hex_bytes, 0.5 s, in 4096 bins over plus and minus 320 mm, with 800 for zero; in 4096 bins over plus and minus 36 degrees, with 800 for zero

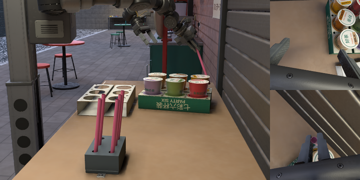R 324 206 1722, 67 73 11, 64 -49 -59, 11. L 90 182 1873, 58 76 -30, -45 -1 -89, 104. Base. Camera 469, 0 24 97, 100 0 0

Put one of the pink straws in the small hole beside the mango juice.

7EF7FD813800800800E968008008008008008000E8800800800
